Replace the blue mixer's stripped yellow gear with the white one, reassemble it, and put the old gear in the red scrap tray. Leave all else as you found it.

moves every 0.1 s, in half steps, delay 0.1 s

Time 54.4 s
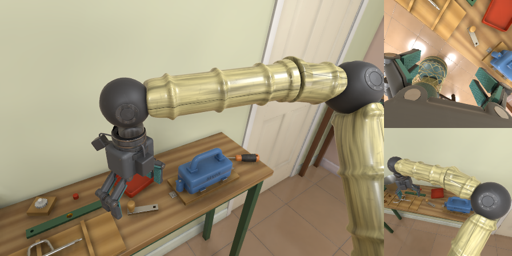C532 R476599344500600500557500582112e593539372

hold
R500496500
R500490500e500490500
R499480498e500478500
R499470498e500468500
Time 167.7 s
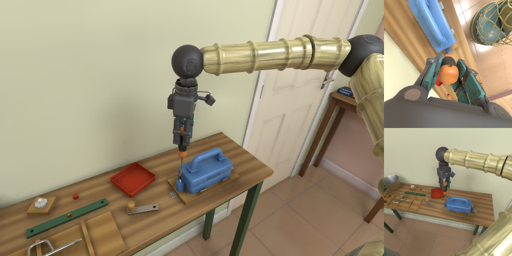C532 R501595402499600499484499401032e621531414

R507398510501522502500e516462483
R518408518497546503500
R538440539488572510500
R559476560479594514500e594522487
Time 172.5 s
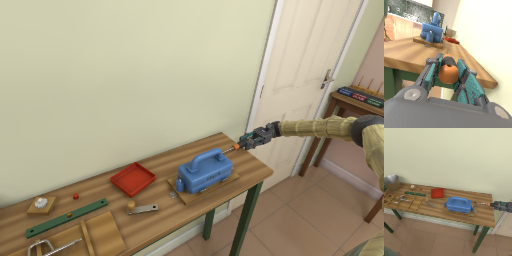C532 R579656481416507446446500584032e656590413

hold
hold
R500500500500500500520
hold
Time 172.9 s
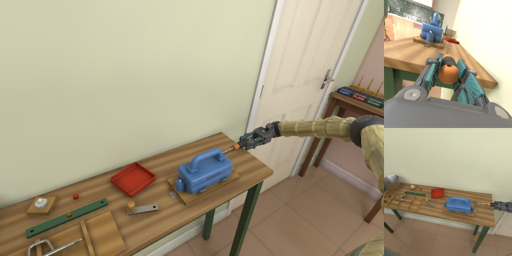C532 R579656481416507446446500584032e656590413

hold
hold
hold
hold
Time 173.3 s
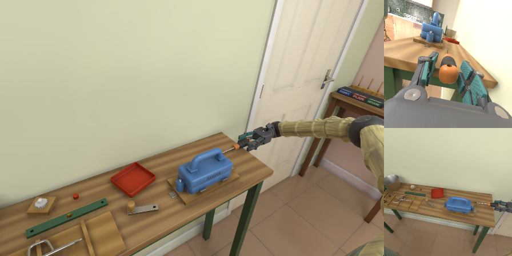C532 R579656481416507446446500584052e656591413

hold
hold
R497498497
hold
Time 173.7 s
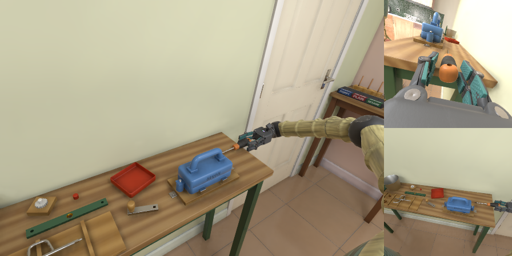C532 R579656482416507446446500584052e656590413

hold
R496496495
R494496493
hold
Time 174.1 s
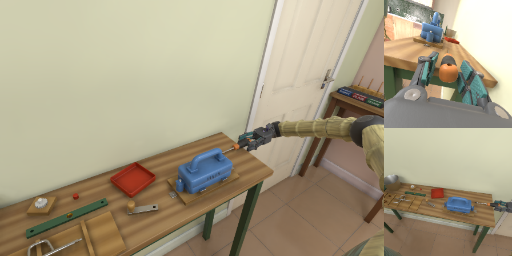C532 R579657482416507446446500584052e656590413

hold
hold
R497478497
R497454497502500499500
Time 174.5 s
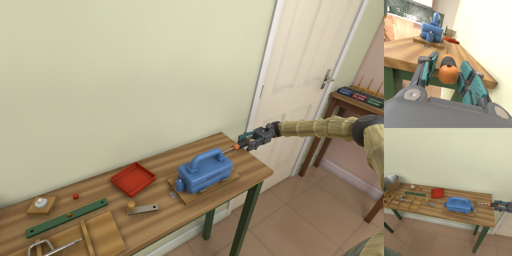C532 R579656481416507446446500584052e657589412

R496434493505500494500
R492428488505498490500
R484432480511498482500
R475442472519500473500
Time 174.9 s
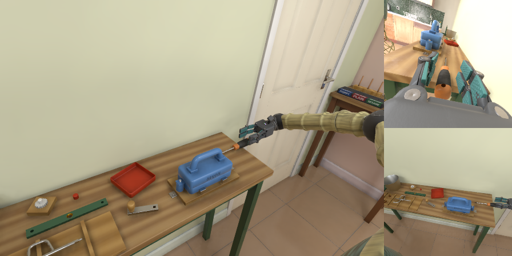C532 R578644480417511446446500584052e663582410

R474446468522500469500
R473448466522500469500
R472450469520498469500
R474450468520498467500
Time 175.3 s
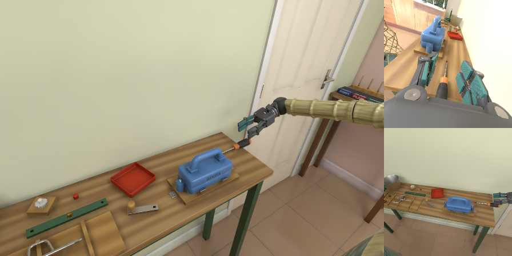C532 R573632474421536450446499584052e674571403

R474448468520498467500
R474448468522500469500
R471454467522500469500
R470460463520498469497
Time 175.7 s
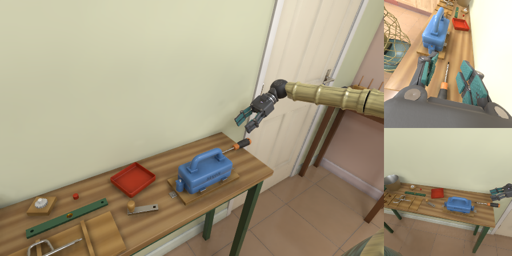C532 R567621468433561457445499584052e679564399

R465468458520498469500e498478499
R461478451520498469500
R455488445520500469500
R451496439520500469500
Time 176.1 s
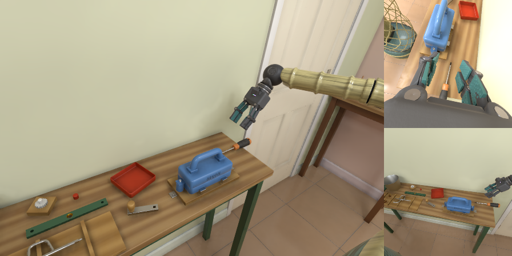C532 R559613458451581468445499583049e678558399

R448504436520498469500
R445510433520498469500
R442510431520500469500e440446522
R440506430520500469500
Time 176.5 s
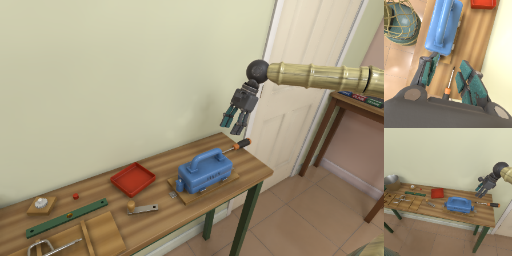C532 R547614444472594482444499583049e670547402

R439504426520498469500
R439504426520498469500
R442506431518500470500e392426515
R446504439517500472500e391434511
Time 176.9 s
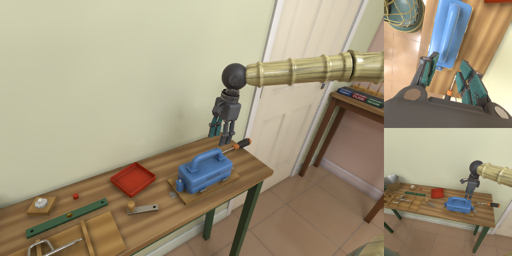C532 R534615429495600497444499583049e652532406

R459504452513500480500
R473502466509500487500
R489500483505500494500
hold
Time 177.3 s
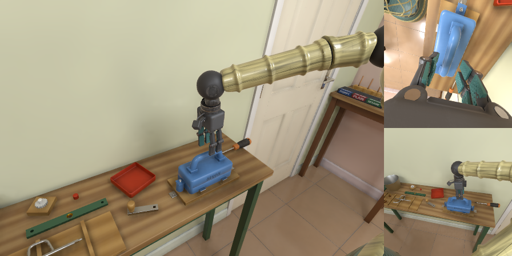C532 R525616418511599508444500583049e633520407

hold
hold
hold
R500500500
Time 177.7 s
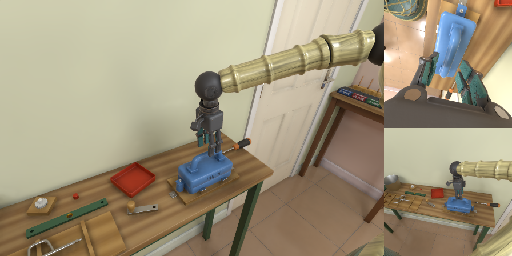C532 R525616418511599508444500583049e632520407

R501500502
R501500502
R500500500
hold
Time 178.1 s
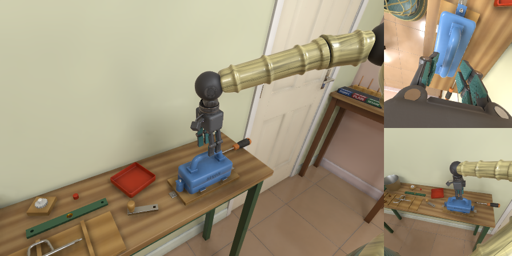C532 R525616418511599508444500583049e632520407

hold
R502512501499500498492
R505526503501500498500
R507536502
R507538502502498499500e503518510
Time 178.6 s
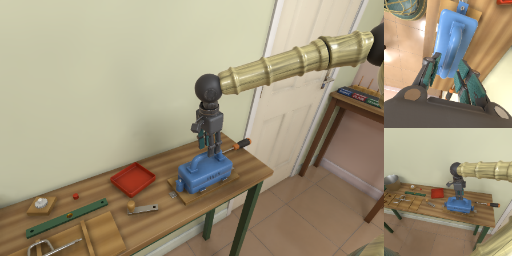C532 R526619419512599508444500583041e631520408

R506532500
R506526500
R502514499
hold
